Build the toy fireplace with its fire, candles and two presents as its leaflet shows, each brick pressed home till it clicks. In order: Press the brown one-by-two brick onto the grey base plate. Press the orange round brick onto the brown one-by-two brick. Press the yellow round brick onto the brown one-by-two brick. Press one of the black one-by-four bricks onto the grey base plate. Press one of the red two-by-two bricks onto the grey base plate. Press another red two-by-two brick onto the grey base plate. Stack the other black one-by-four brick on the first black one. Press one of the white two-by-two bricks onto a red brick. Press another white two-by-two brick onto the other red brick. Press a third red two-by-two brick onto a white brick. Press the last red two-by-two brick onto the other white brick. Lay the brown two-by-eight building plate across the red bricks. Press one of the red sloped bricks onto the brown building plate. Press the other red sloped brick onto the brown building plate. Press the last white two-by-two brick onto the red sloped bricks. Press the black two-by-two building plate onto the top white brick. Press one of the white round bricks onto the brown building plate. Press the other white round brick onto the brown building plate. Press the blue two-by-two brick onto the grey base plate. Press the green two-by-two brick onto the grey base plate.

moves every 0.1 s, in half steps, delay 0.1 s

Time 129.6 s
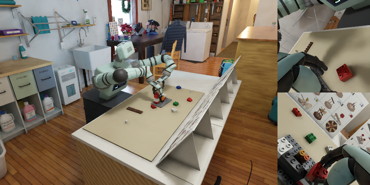C525 R529644552500600500579501438025t512519604i520557605m506557605e466588507 L538646590499600500585501552046t512490604i520431605m506431605e555603672

L496500509501528498500
L496500505501514498500
hold
hold
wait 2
R496498499 L496496499
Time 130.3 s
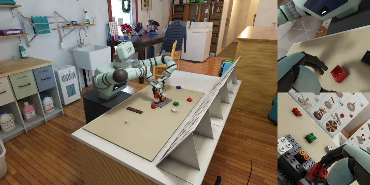C525 R529644552500600500579500438025t512519604i520557605m506557605e466588507 L538647591500600500591500541046t512490604i520431605m506431605e555603670

Rt505532487i498484495 L497496498
hold
hold
hold
R497502500 L482510501
